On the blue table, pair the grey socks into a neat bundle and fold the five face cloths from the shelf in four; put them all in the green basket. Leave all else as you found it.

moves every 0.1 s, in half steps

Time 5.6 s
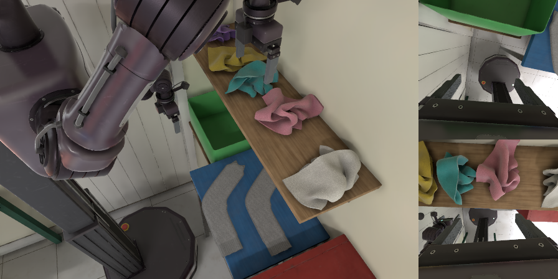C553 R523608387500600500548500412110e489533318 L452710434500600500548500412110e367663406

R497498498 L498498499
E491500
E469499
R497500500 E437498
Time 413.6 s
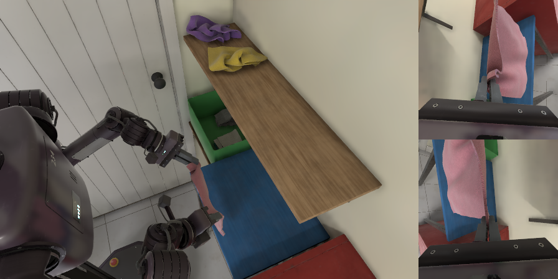C553 R498684323558564551562425524003e475639208 L482685368578561485438574475005e364687372

hold
hold
hold
hold
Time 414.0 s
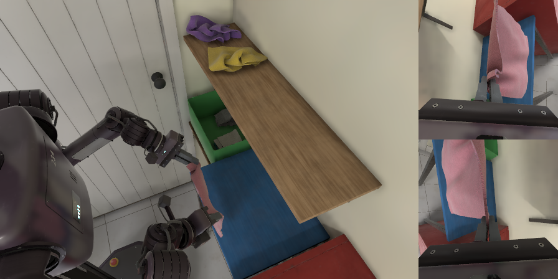C553 R498684323558564551562425524003e475639208 L482685368578561485438574475005e364687372

hold
hold
hold
hold
hold
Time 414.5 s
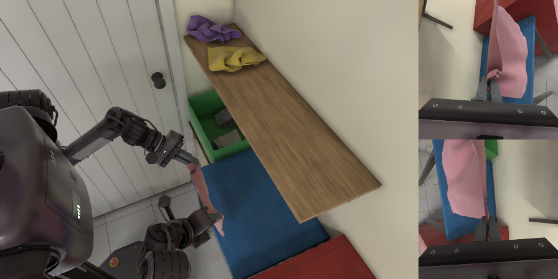C553 R498684323558564550562425524003e475639208 L482685368578561485438574475005e364687372

R485508494499500504500 L486508497499500504500
R472518489497500507500 L473520491498500506500
R461528484496498509500 L460532488496498509500
R454538480496498511500 L452542485495500513500
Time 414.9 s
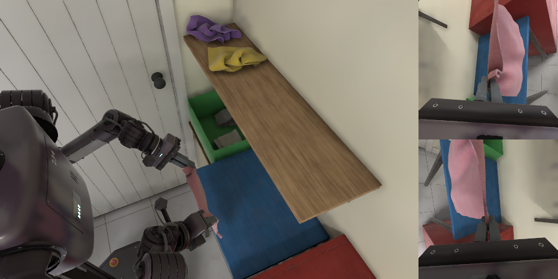C553 R493688321554568550566429526003e473639207 L477690366575564484435571474005e359685370

R458544481495500513500 L456548487497500514500
R468548487492500514500 L468552489497500514500e471488482
R480556492492498514500 L479558494495500513500e483492484
R487562495495500513500 L486562497495500513500e490496492
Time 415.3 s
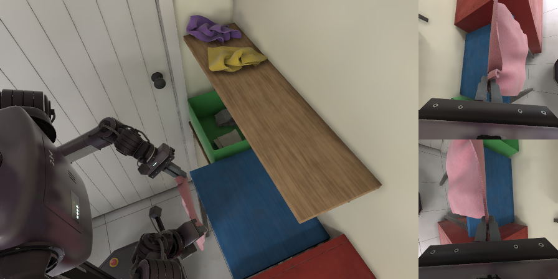C553 R486699318547575546572437529003e471641206 L470701363569570482428563472005e351682366

R491564496496500511500 L488566497495500513500e491498494
R491566496496500511500 L488568497495498513500e495498496
R489566496495500513500 L490566498495500513500e501502498
R490562498495500513500 L492562499496500511500e506504500
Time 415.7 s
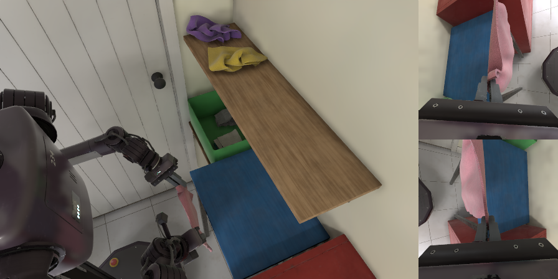C553 R485713317540581543578445531003e471645208 L468716363562576479422555469005e350682365

R496554500496500511500 L497554501496500509500e510504502
R504546501497500507500 L503546503496500509500e516508504
R520538508498500506500 L520538508e531514508
R537534515 L535534514499500504500e545520512
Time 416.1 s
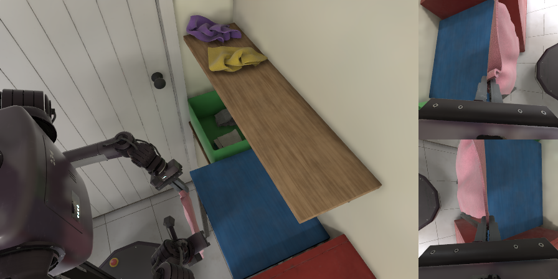C553 R486724318535584541581451532003e472649211 L470727363557579477419549468005e354683366

R552530521499500502500 L549530522500500504500e559522515
R559528524499500502500 L559530526
R559526524499500502500 L559528526499500502500
R556526522499500502500 L553524523
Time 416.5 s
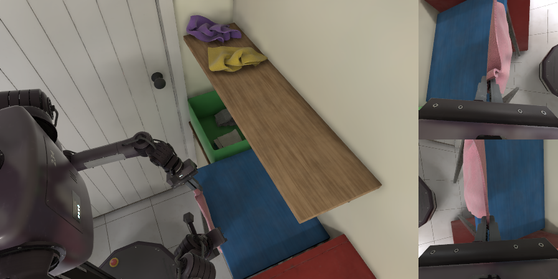C553 R499731323533585541582452532003e475652218 L483734369555580477418547468005e367688370

R550524520 L549522522
R548522519501500498500 L549524522
R550522520 L550524520501498498500
R552522521501500498500e516508535 L550522520e549502511
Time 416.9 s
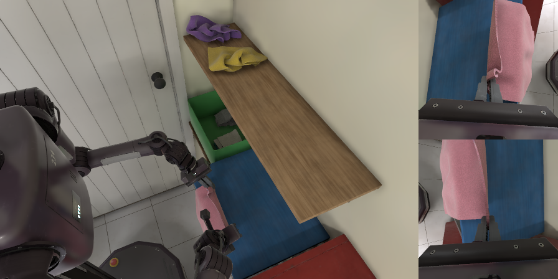C553 R511737328533585541581452533003e478656225 L494739373556580477418548468005e378689374

R553520519501500496500e516506535 L551520523501500498500e552500510
R553520519 L553518523501500496500
R552518521501500498500 L553516523501500496500
R553514523501500496500 L551516523501500496500
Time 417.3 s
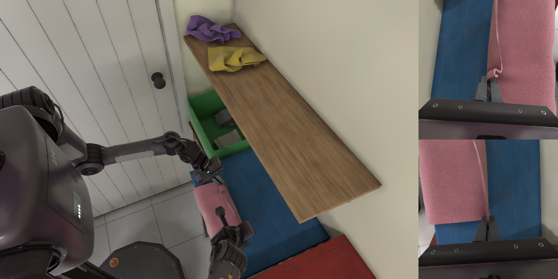C553 R523742332535584542581450532003e481657232 L506744378558579477419550468005e390688377

R552514521503500493500 L553514523502500494500
R552512521504500491500 L551512523505500493500
R549510517503500493500 L548508519506498491500
R543506515503500493500 L544506520503498493500
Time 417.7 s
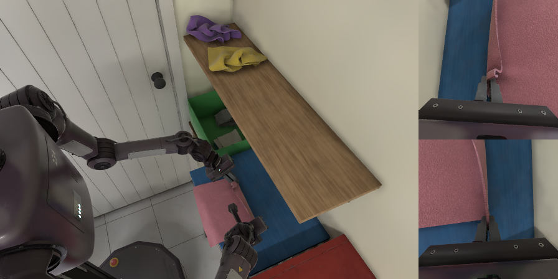C553 R535745337539581544578446531003e482659240 L518747383561576479422554469004e400686381

R533504513 L533502515502500494500
R520502508501500496500 L520500510501500496500
R509498504 L509500504
hold
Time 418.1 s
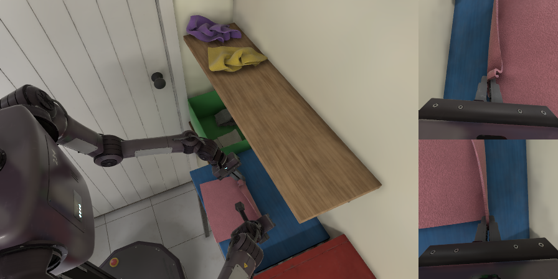C553 R541746339541579545576443531003e483660243 L524748385563575480423557470004e405684382

R498498499
hold
R498496499 L497496501
R496484499501502498500 L496484500501500498500
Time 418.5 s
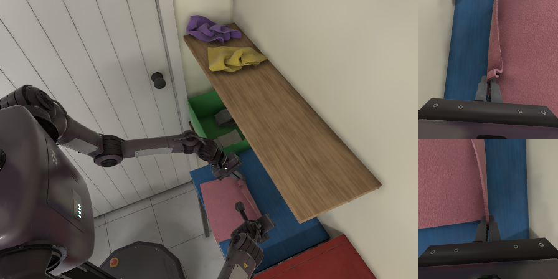C553 R541745339541579545576443530003e483660243 L524748385563575480424557470004e405684382

R492470499 L490472498501502496500
R484458496498504499500 L482460497501502496500e481506494
R476450495499504497500 L475454497501502496500e475508492
R468450494501504496500 L469456492500504494500
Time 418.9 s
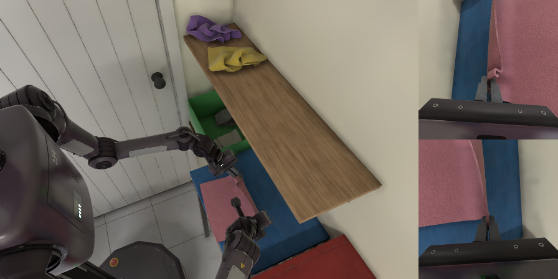C553 R537736339544579544576442528003e483658239 L520739385565573480425559472004e400686381

R461456491502504494500e499488471 L462464491501506492500
R452466490502504494500e495490470 L456474491504506491500
R447476487502504494500e490496472 L454482490504504491500
R445492487503504493500e486500475 L459494490504504491500
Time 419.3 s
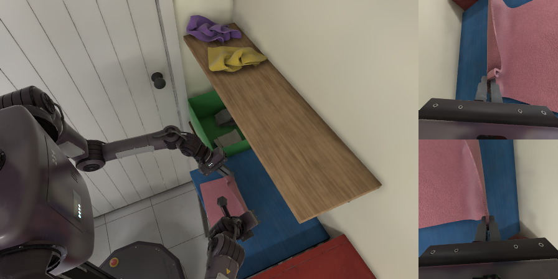C553 R526730336548576543575438525003e481656231 L511734382569569479428565476004e389688380

R446504485503504493500 L461504491504504491500
R448516485503504493500 L462514491502504490500
R448522485503504493500 L464520492502504490500
R450526486501504492500 L468522494504502491500
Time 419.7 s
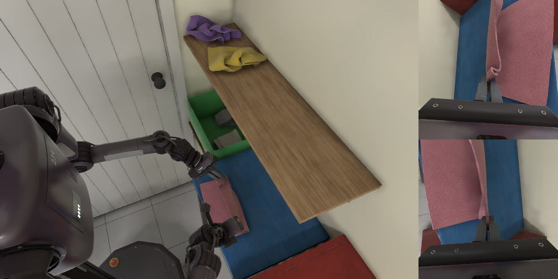C553 R515734333553573543572434522003e478657227 L503738381573565478431570479004e379688379

R451528487502504490500 L471522493504502491500
R455532488504502491500 L471526493503502488500
R459534490504502489500 L472528495503502486500
R465536490504502489500 L475528497505502487500
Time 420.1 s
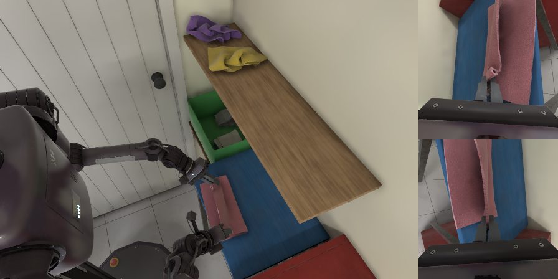C553 R506741330559568544568429519003e475660228 L497744379578559479437576482004e371687377

R469536492502502490500 L482526497504502489500
R479528494501500492500 L486520497501502492500
R486518497502500494500 L490514498500500494500
R493508497
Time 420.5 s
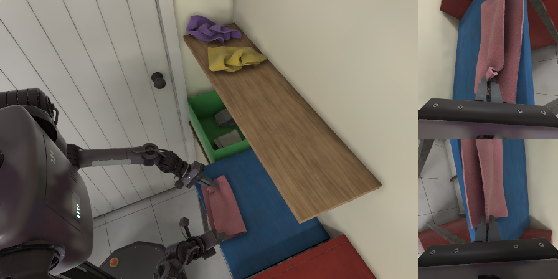C553 R502747329562564544564425518003e473664231 L495748379581555479442580483004e368687377

Re507498505 L497504497
hold
hold
hold
R499500497500500500519 L498498499500500500517
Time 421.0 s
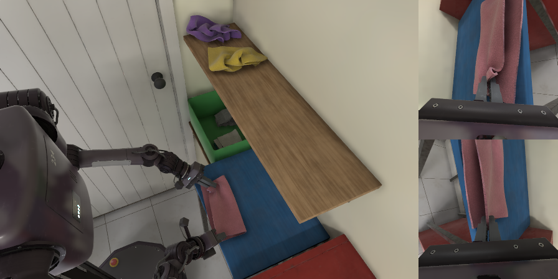C553 R502747329563564544564425518003e474664231 L495748379581555479442580483004e368687376

L497498501
R499500497
L499498504
R497500497
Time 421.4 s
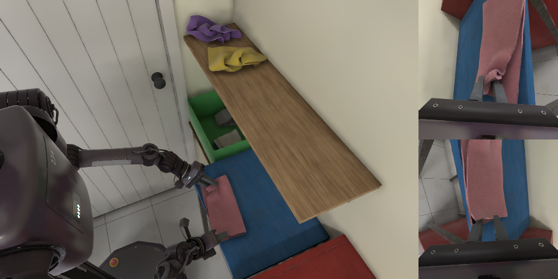C553 R502747329563564544564425518022e474664231 L495747379581554479443580483020e368687377

L493508501
R499502497
hold
hold
R490492487 L482504512500500504500e494498500
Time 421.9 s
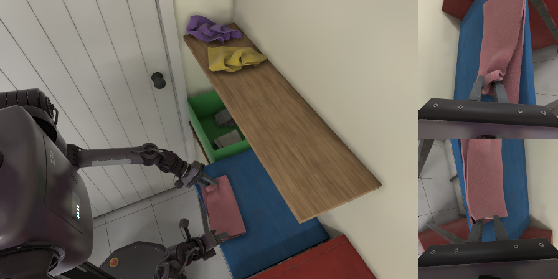C553 R502747329563564545564425518022e474664231 L495747379582554479443580483020e368687377

R484482476 L467500523e483496506
R481472471499504502500 L458494530e470492510
R484468474500508504500 L455488527501498503500
R493470480503514508500 L461486523504494500500
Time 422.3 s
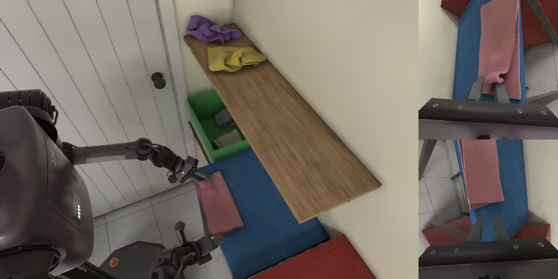C553 R499742323562566542566427516022e474661226 L487745385580556480441579483021e362685378

R501476486506522513500 L471486514505490498500
R503480488507526516500 L475486507505488498500
R504480489506526517500 L478486506507490499500
R505482493506524517500 L478486506507490499500
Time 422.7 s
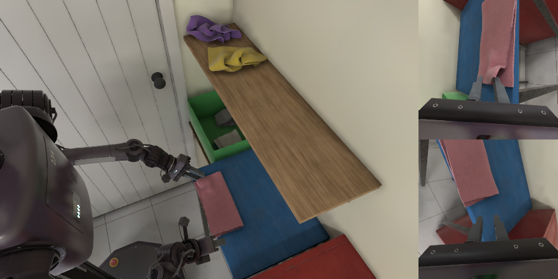C553 R499737320562571534576434500022e472660222 L482743387582556488443580482021e354683374

R504484495506524517500 L480486507506488496500
R502486494507526516500 L481488505506488496500
R502486494505526515500 L481488503505490498500
R503488497504524517500 L482488501505490498500
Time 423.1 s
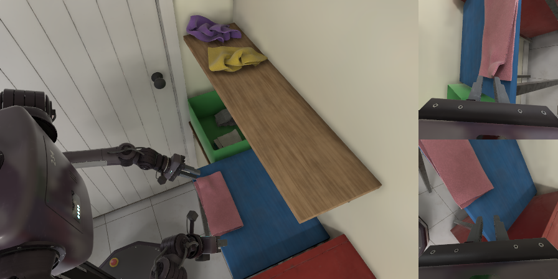C553 R501734319558577526581445482022e469662220 L477740389584554497446582481021e349681369

R503490497506524517500 L484488502507488499500
R503490497506526517500 L486490499507488499500
R503490499507526516500 L484490498505490498500
R502492501507524516500 L484490498505492498500
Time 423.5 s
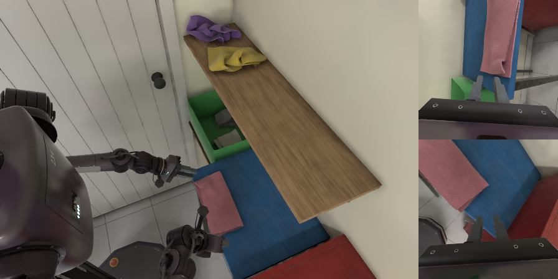C553 R502732319552583519583457464022e459669221 L474738389584553507449584481021e345679364

R504494501506524517500 L484492496
R504494501504526517500 L487492495503496499500
R503494503505526515500 L486492497503496497500
R505494504507526516500 L487490495503496497500
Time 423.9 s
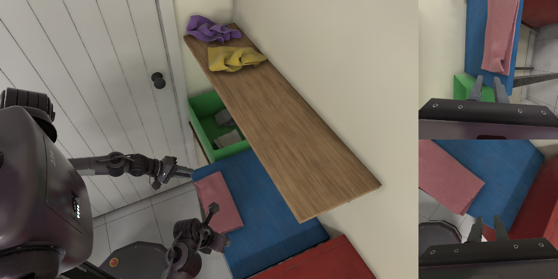C553 R503731320544589514579469447022e446680228 L471736388585552511450585481021e342677360

R505494504506526517500 L487490495503496499500
R504492506504524517500 L487492495503496499500
R505494509505524515500 L485494494503496499500
R505494509507526516500 L487492495503496499500
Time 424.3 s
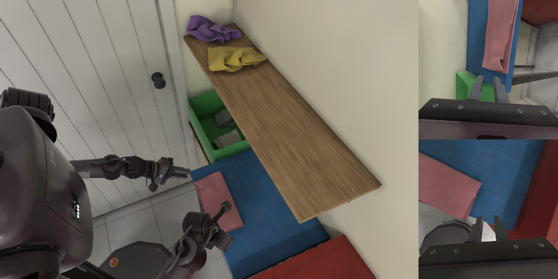C553 R504730321534593510571481432022e436687241 L469734387585551515452586481021e340675358

R505494509507526516500 L489492496503496499500
R504494510507526516500 L488492493503496499500
R506494511505526515500 L488492493503496499500
R507496514504524517500 L490492494503496499500
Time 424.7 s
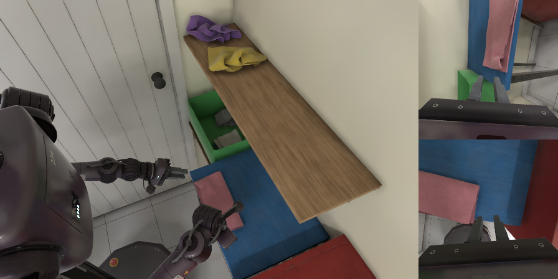C553 R505729323524597509557493418022e431689254 L466733386585550518453586482021e338674355

R507496514506524517500 L490494494505496498500e497492480
R505496515507526516500 L490494492e497492480
R505496515505526515500 L490494492503496499500e496494483
R505498515505522515500 L492494493503496499500
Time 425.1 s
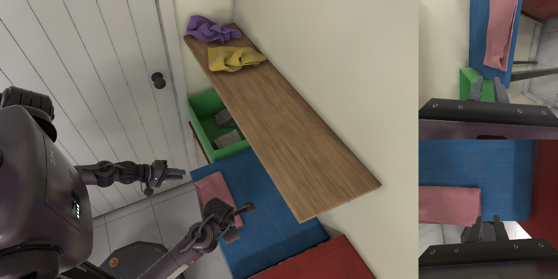C553 R507729327514599509541503409022e431689265 L464732384584549522454587483021e336672351

R506498513506520513500 L495494491503498499500
R504498510504516510500 L494496493503498499500
R501498507501510507500 L496498494
hold
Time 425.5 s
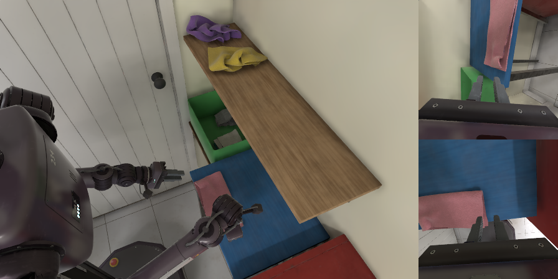C553 R508729329506599511529509405022e432688271 L464731383584548524455588483021e336671349

hold
hold
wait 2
R501498498 L499498497
R501498496
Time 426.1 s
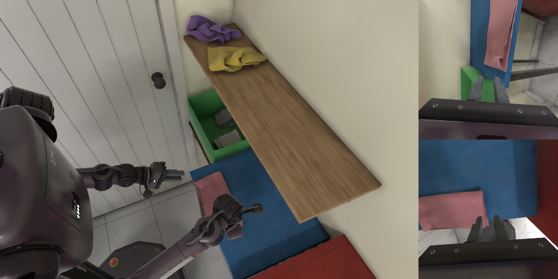C553 R508728330506599511529509405022e433688271 L464731383584548524455588483021e336671349

hold
hold
hold
Le498502516
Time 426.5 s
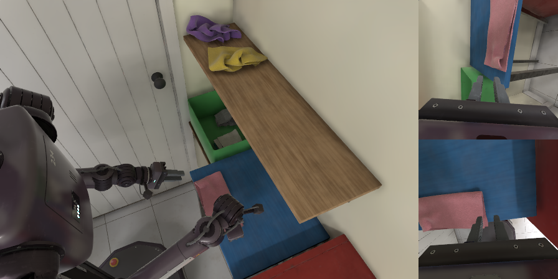C553 R508728329506599511529509405022e433688271 L464731383584548524455588483021e336671349

Le493502551
Le490502578
Le494502586
Le501500584
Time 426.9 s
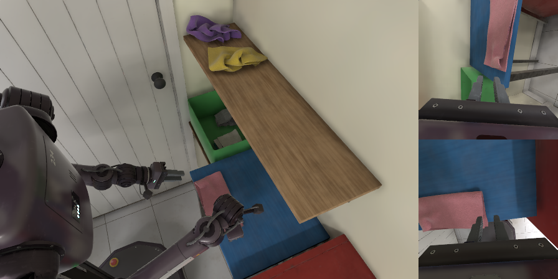C553 R508728329506599511529509405022e433688271 L464731383584548524455588483021e334671363

Le508498583
Le513498581
Le518498578
Le523496576
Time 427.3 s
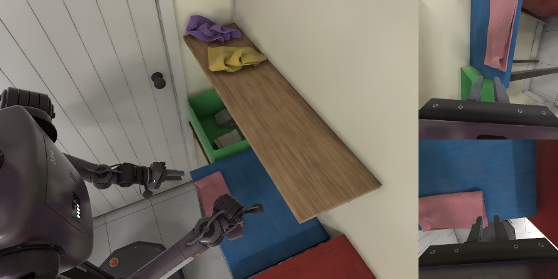C553 R508728329506599511529509405022e433688271 L464731383584548524455588483021e336670381

Le529494572
Le533492569
Le537492564
Le539492559
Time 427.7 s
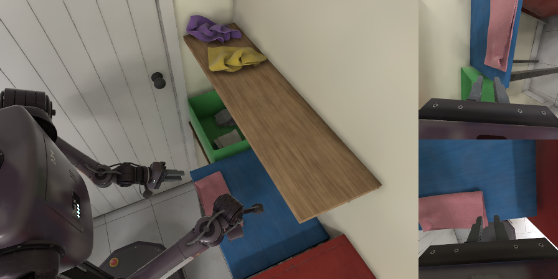C553 R508728329506599511529509405022e433688271 L464731383584548524455588483021e342668397

Le540492555
Le543492549
Le542490545
L499500497500500500516e542490541
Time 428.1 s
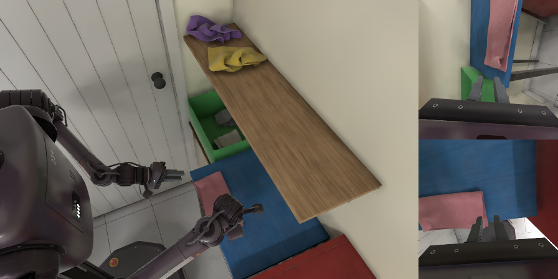C553 R508728329506599511529509405022e433688271 L464731383584548524455588483021e351666408

R501500498 L503498499497496501500e533496526
R503500497503500499500 L506496500492492503500e518502509
R510498496 L508492501488486504500
R513498494503500497500 L511492504484482507500
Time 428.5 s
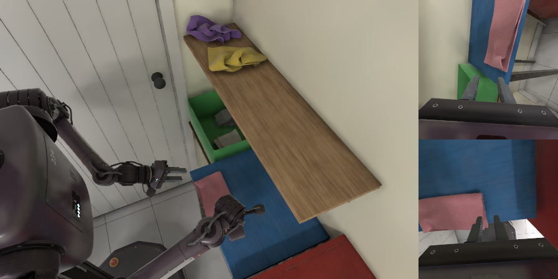C553 R510728329507599512529510405022e433688272 L465730384581552527455585473037e355666411

R516498493503500497500 L513492505482478508500
R516500491503500497500 L516492504480478507500
R516500493503500497500 L516494504480478507500
R516500493503498497500 L515496506480478507500
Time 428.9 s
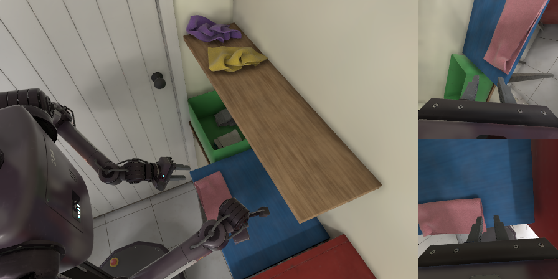C553 R514729328509599515529511405022e433688272 L469729386573561531456577453037e357669408

R516498493504498495500 L513496505480476507500
R515498495 L513496505480476507500
R516500493503500497500 L514496503480478507500
R516500493503500497500 L514498503480478507500
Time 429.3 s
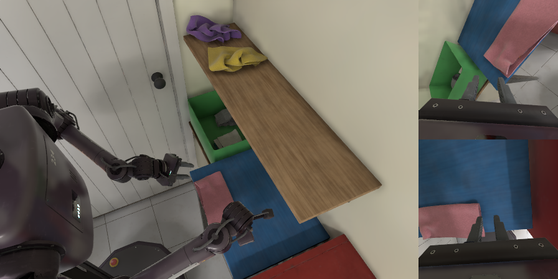C553 R518729327511598517530513406022e434688272 L472729387564570533462566435037e360673405

R516498493503500497500 L514498503480478507500
R516498493503500497500 L512500503480478507500
R516500493503498497500 L512500503480478507500
R515500495503498497500 L512500503479478509500
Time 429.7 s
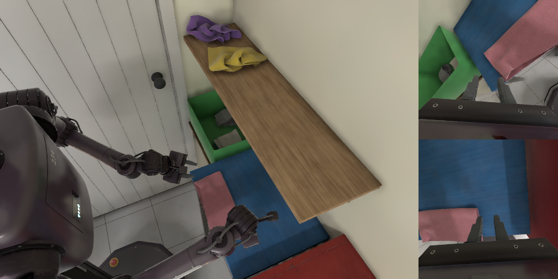C553 R521729326513597519531515406022e435688273 L475729388554578532471552420037e362677399

R513498494503500497500 L513500501479478509500e516524461
R514500493504500495500 L513502501480478507500
R516500493 L514502503480478507500
R514500493501498496500 L514504501480476507500
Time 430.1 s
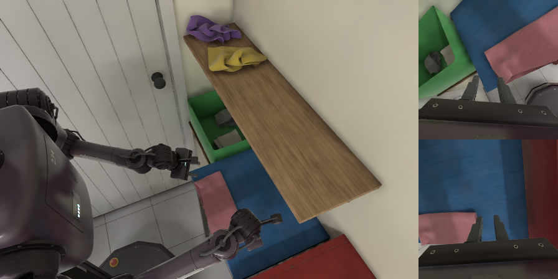C553 R525729325516596522532516407022e436687274 L478730389544586527483537409037e365683389

R514498493 L514504501482478508500
R513500494501500496500 L514504501482478508500
R515500495504500495500 L514506501480478507500
R513500494503498497500 L515506500480478507500
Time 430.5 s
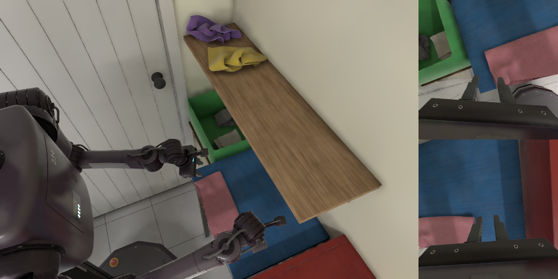C553 R528729324518595524533517407022e437687274 L482732390534592520498522403037e372688376

R513500494501498496500 L515508500480476507500
R513500494501498496500 L514508501480476507500
R514500493501500496500 L513510499480478507500
R516500493503500497500 L512510498480478507500
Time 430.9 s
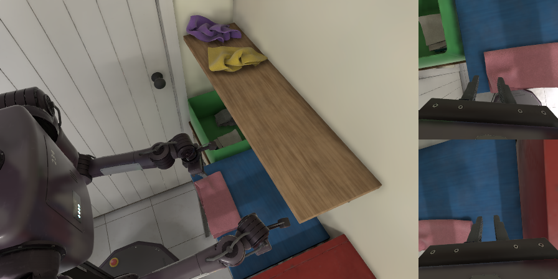C553 R532730323520595525534517408022e438687274 L485734390526596511515507401037e382689367

R516502493503498497500 L510512497482478508500
R515500495501498496500 L510514497482478508500
R517500494501500496500 L508516497483480506500
R518500492504500495500 L506520496483482504500
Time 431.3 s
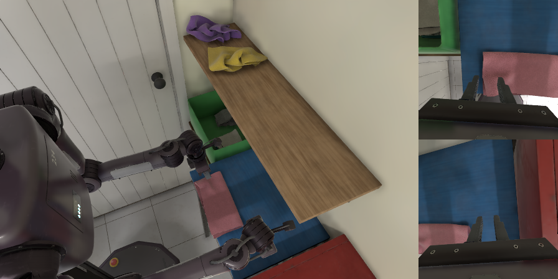C553 R536730322522594527535518408022e440687274 L488738389520598501530495405037e390689361

R518502492506500496500 L504532495490488504500
R517502496506500496500 L503546497
R514500497 L503548499500498500500
R512500496503500499500 L501538498
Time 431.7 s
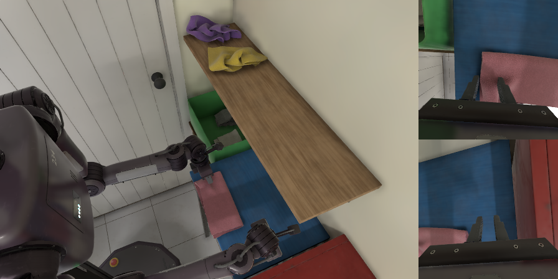C553 R540731321524592530536520409022e441686275 L489747389519598498534492406037e394689358

R508500497503500499500 L499522497
L498508499
hold
hold
hold
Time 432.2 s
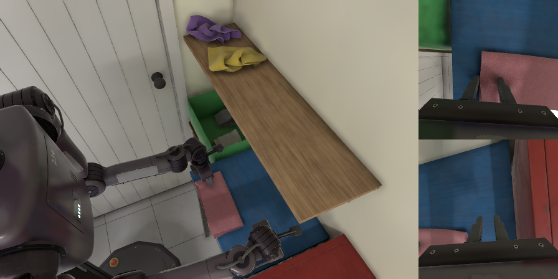C553 R540731321524592531536521409022e442686276 L489749389519598498534492406037e395688357

hold
L498500499
L498502499
L498504499
L500506500
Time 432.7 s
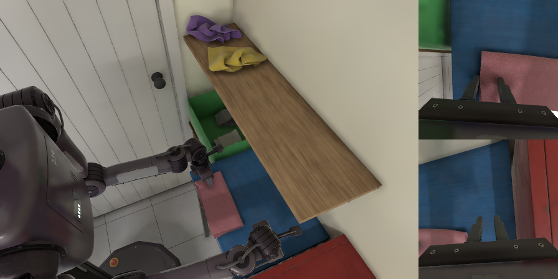C553 R540731321524592531536521409022e442686276 L489750388519598499534492406037e395688357

L500508500
L500508500
hold
hold
hold
